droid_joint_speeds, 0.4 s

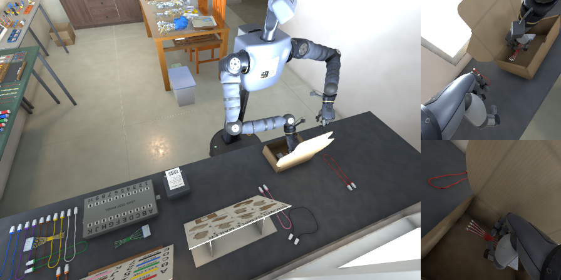R joints 37 14 -70 99 -2 -87 73, 503 13 41, 10 -1 -99, 99 -5 10, 4, tips 17 32 107, 18 59 108, 6 44 63, -10 43 56, -22 42 51. L joints 20 73 -42 128 48 -47 26, 430 250 122, 5 -2 -100, -87 50 -5, 19, tips 17 -23 107, 17 -71 107, 6 -43 74, -10 -40 66, -21 -39 59. Torso joints 728. Base. Camera 848 -732 1012, -54 28 -80, 44 90 2

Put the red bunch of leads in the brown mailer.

[-0.08, -0.01, -0.05, -0.19, -0.10, 0.20, 0.08, 1.00, 0.000, 0.000, 0.000, 0.000, 0.000, 0.000, 0.000, 0.000, 0.000, 0.000, 0.000, 0.000, 0.000, 0.000, 0.000, 0.01, 0.00, 0.00, 0.00, 0.00, -0.01, 0.00, 0.80, 0.000, 0.000, 0.000, 0.000, 0.000, 0.000, 0.000, 0.000, 0.000, 0.000, 0.000, 0.000, 0.000, 0.000, 0.000, -0.002, 0.000, 0.000, 0.000]
